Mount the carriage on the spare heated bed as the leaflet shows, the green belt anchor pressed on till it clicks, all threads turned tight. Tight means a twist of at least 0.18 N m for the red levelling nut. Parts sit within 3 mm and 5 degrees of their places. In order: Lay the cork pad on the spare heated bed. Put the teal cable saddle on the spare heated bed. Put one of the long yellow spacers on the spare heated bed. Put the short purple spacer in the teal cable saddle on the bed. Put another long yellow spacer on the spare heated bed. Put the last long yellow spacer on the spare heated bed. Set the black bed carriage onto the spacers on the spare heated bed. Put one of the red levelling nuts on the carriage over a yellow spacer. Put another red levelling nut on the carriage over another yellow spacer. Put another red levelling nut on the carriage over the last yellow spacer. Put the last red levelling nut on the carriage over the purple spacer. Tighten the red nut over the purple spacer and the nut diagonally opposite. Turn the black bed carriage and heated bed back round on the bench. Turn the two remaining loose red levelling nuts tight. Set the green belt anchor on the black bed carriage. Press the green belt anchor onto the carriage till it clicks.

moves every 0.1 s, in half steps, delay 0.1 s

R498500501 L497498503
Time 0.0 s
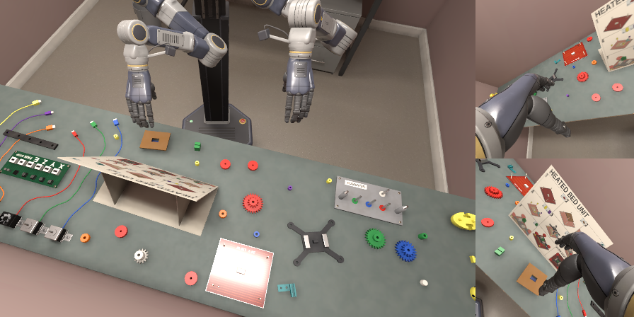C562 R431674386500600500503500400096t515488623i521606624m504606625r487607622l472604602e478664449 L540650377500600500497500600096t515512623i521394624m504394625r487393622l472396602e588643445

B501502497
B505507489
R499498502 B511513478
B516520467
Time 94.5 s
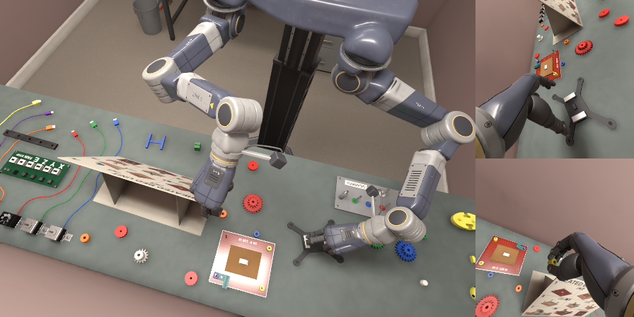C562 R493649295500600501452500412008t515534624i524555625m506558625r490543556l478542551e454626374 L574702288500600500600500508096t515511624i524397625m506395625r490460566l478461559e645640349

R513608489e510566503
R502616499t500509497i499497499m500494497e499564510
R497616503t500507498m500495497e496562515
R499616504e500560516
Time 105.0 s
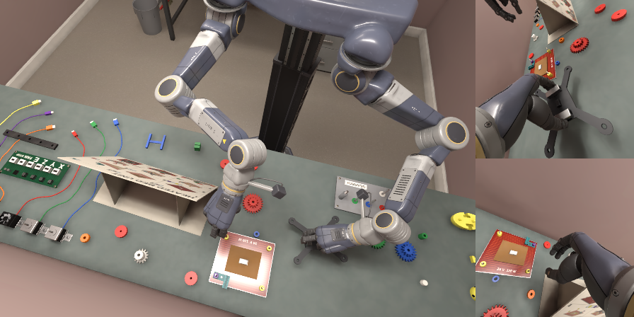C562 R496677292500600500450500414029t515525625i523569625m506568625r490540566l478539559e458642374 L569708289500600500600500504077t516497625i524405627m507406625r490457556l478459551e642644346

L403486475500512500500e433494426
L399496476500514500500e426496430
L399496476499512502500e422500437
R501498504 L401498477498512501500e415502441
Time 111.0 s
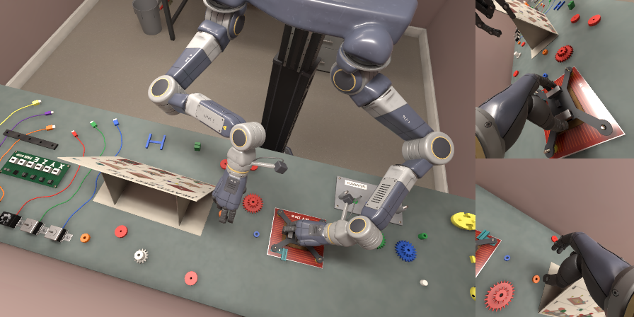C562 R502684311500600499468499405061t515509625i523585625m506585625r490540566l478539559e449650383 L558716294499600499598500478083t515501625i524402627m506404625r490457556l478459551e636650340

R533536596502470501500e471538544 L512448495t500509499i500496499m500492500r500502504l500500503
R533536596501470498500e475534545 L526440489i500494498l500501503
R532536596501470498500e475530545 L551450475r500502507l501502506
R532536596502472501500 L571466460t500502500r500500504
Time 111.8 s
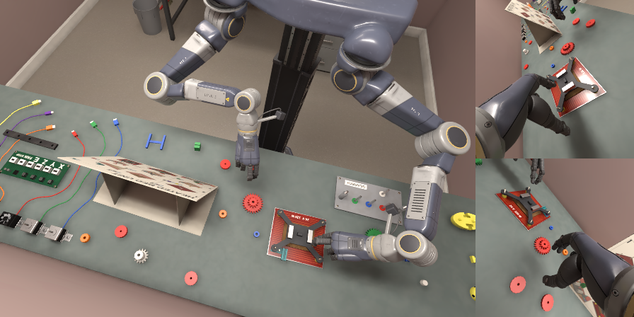C562 R516699350499600500510500400062t515508625i523585625m506586625r490540566l478539559e440663400 L581703281500600499597500478096t515510624i523400626m506396625r490459564l478460558e639642341

R521560566502474501500 L578494457r500501501l500500501e485492479
R513566543502478501500 L566494464r500501501e482490474
R506562522501486498500 L554496471501500498500
R500550508501494498500 L541496478
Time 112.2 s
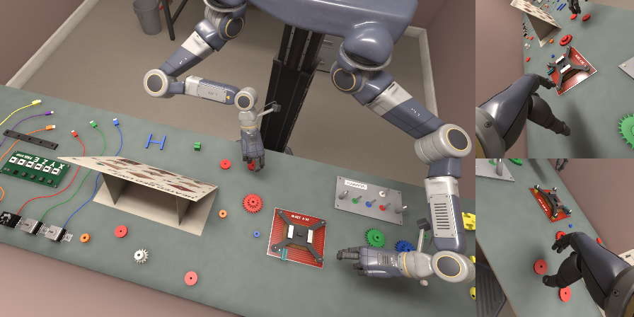C562 R520714362500600500528500404062t515508625i523585625m506586625r490540566l478539559e437667410 L599702271500600500597500478096t515510624i523400626m506396625r490460566l478461560e636640336

R499528504 L522496487
L507498498500500500500
hold
hold
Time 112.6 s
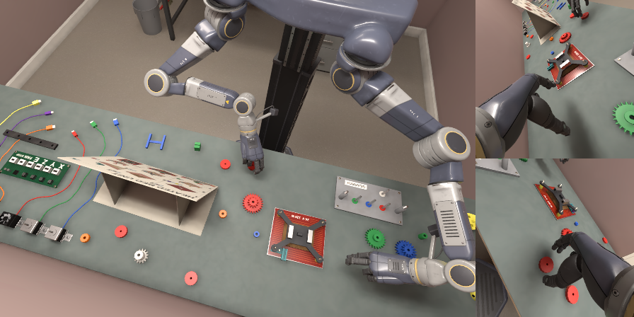C562 R520718363500600500529500404062t515508625i523585625m506586625r490540566l478539559e437668411 L602702269500600500597500478096t515510624i523400626m506396625r490460566l478461560e634639334

hold
hold
R498512499t500504500i500495500m500495500
R498526499
R498530501i500495500m500495500
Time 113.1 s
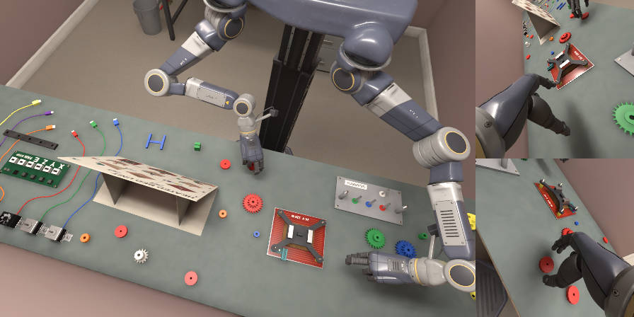C562 R520720362500600500529500404058t515510625i523582625m506583625r490540566l478539559e437668411 L602702269500600500597500478096t515510624i523400626m506396625r490460566l478461560e634639334

R498526501t500503500i500495500m500495500
R499518502t500503500i500495500m500495500e500500500
R499514502t500503500i500495500m500495500
Rt500504500i500495500m500495500
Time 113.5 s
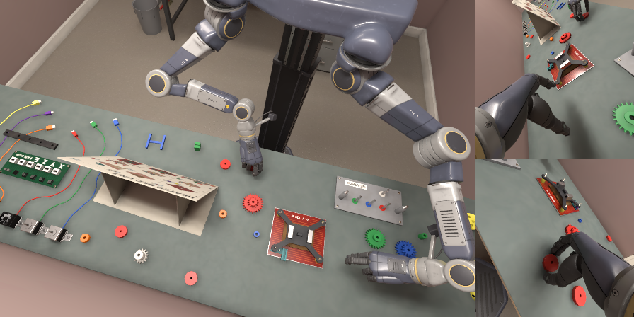C562 R520725362500600500529500404048t515514625i523576626m506577625r490540566l478539559e437669412 L602701269500600500597500478096t515510624i523400626m506396625r490460566l478461560e634639334

Rt500505500i500495500m500495500
Rt500505500i500495500m500495500
Rt500505500i500495500m500495500
Rt500501500i500499500m500498500
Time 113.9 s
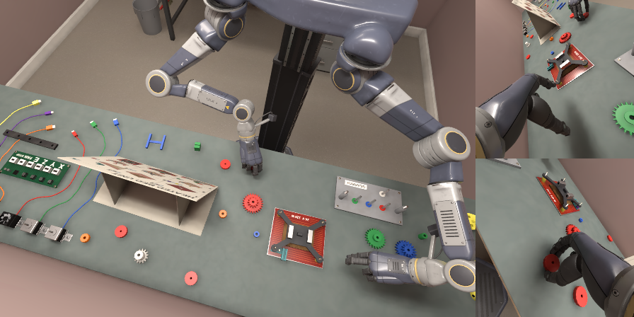C562 R520726362500600500529500404038t515518625i523570626m506570626r490540566l478539559e437669412 L602702269500600500597500478096t515510624i523400626m506396625r490460566l478461560e634639334

R499496502t500508498i500497499m500498499r500501499
R499482504t501515497i500494498m500495498r500500497l501500497
R499462504t501519496i499491498m500492497
R502440501500496500500r500500497
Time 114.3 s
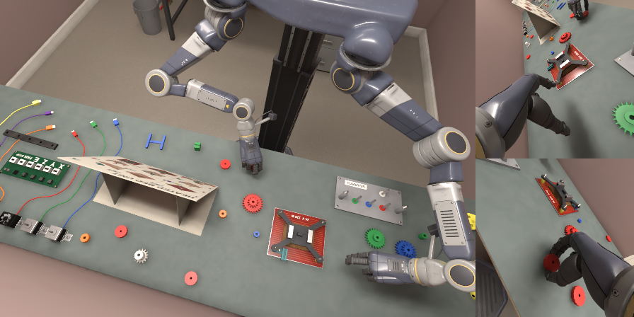C562 R520723362500600500529500404036t515520624i524570625m506570625r490540564l479539558e437669412 L602702269500600500597500478096t515510624i523400626m506396625r490460566l478461560e634639334

R505426495500492500500t501518496i499490498m500491497r500500497l501500498e495470467
R522424481500488500500r500500497l501501498e507468446
R541434464500486500500t502518496r500500497l500500498e526472430
R558458448500484500500r500500497l500500498e542480422
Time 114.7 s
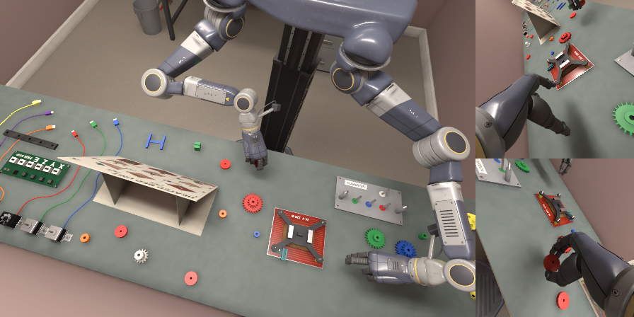C562 R525706357500600500537500407035t515520624i524570625m506570625r490540560l479540555e439662401 L602701269500600500597500478096t515510624i523400626m506396625r490460566l478461560e634639334

R568482436500484500500e554484424
R573494433498484499500r500501498l500501498e561486430
R573498431498484499500e561484438
R571500432498484499500e562482442
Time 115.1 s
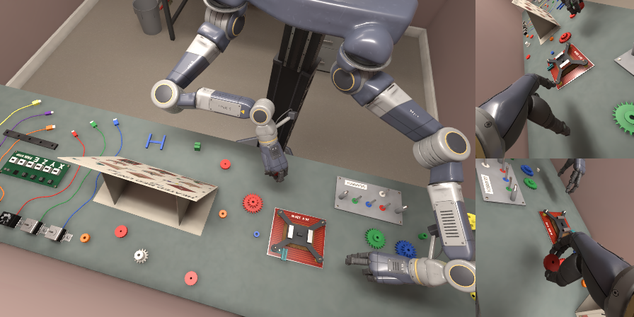C562 R539704344499600501547501412035t515520624i524570625m506570625r491540558l479540552e448659388 L602702269500600500597500478096t515510624i523400626m506396625r490460566l478461560e634639334

R571500432498484499500r499501499l500501499e562480449
R571500430498484499500e567480454
R571500430499484498500e571480460
R571500432499484498500r500502499e574482465
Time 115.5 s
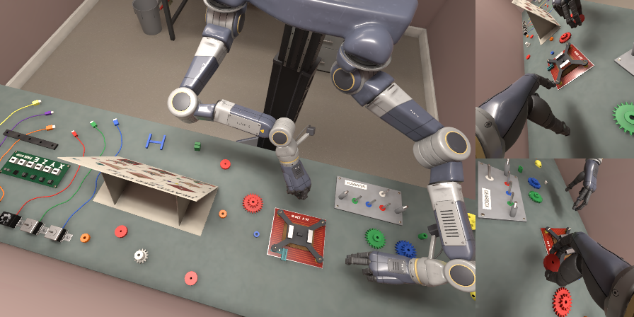C562 R555704329499600501558501418035t515520624i524570625m506570625r490541557l478541551e463655376 L602701269500600500597500478096t515510624i523400626m506396625r490460566l478461560e634639334

R569500432498484499500e579480468
R567502429498484499500e586480474
R567506431498484499500e592484482
R555520443496486499500e588496491
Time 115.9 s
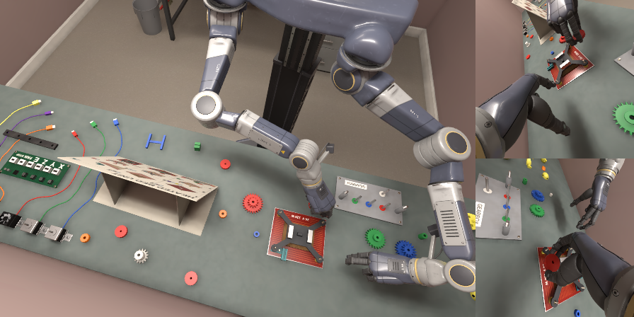C562 R572704313500600501568501426035t515520624i524570625m506570625r490543556l478541551e481650369 L602702269500600500597500478096t515510624i523400626m506396625r490460566l478461560e634639335

R541534455496488499500e577504501
R522542475
R503542490498498501500
R494528498
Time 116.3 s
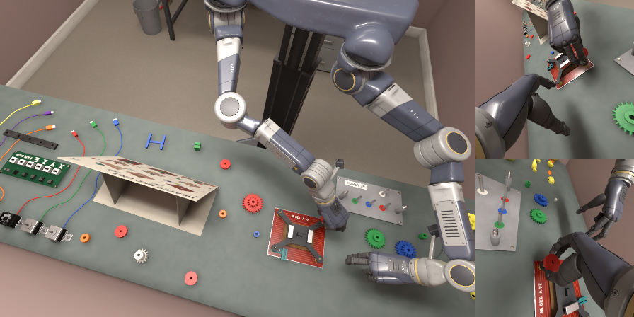C562 R580711305500600501573501431035t515520624i524570625m506570625r490543556l478541551e497650369 L602702269500600500597500478096t515510624i523400626m506396625r490460566l478461560e634639335

R496510501t503518496
hold
hold
R499504502494500498500
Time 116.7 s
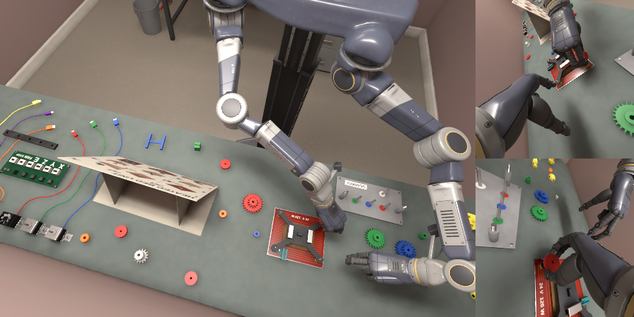C562 R580714305500600500573500432035t516520624i524570625m506570625r490543556l478541551e499651369 L602702269500600500597500478096t515510624i523400626m506396625r490460566l478461560e634639335

R501510502492500498500
R501512504
R501510504
R499512504
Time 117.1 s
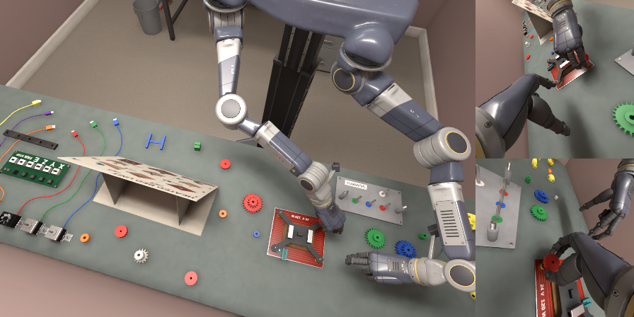C562 R580716305501600497573497432035t517520624i524569625m506569625r490543556l478541551e498653370 L602702269500600500597500478096t515510624i523400626m506396625r490460566l478461560e634639335

R499514504
R499512504
hold
hold
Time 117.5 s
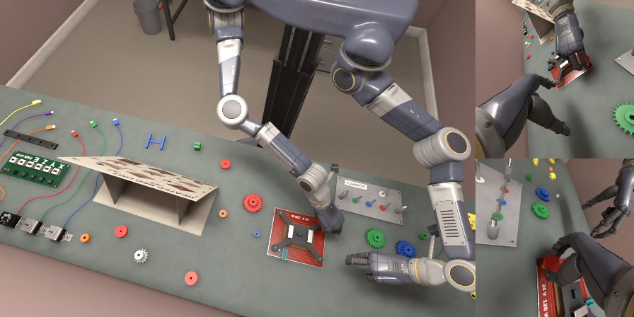C562 R580718305500600497573498432035t517519624i524569625m506569625r490543556l478541551e499654370 L602702269500600500597500478096t515510624i523400626m506396625r490460566l478461560e634639334

hold
Li499496499m500506500
Lt500501500i496495499m499529494
Rt500518497i498490498 Lt501502499i494496498m499552474
Li494498499m500548459
Li498498499m500527462
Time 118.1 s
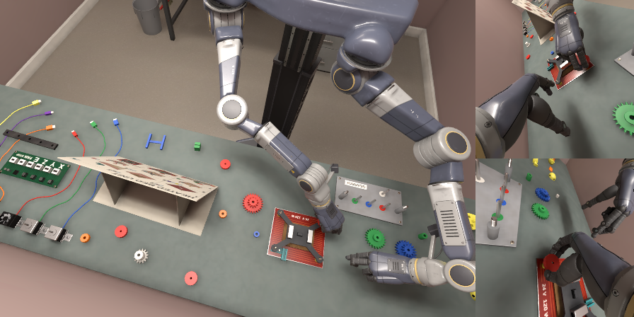C562 R580718305500600497573498432035t516519624i524569625m506569625r490543556l478541551e499654370 L602702269500600500597500478083t515512623i519397625m506430616r490460566l478461560e634639334

Li498497498m500509477
Li498498499m501503491
Lm500500495
hold
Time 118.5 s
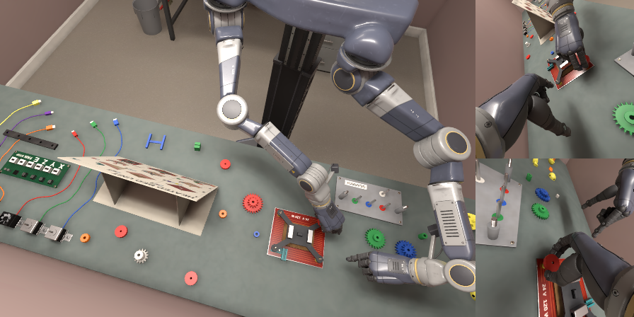C562 R580718305500600497573498432035t516519625i524569626m506569625r490543556l478541551e499654370 L602702269500600500597500478069t516512623i516398625m506457577r490460566l478461560e634639335

Li500497499
hold
hold
hold
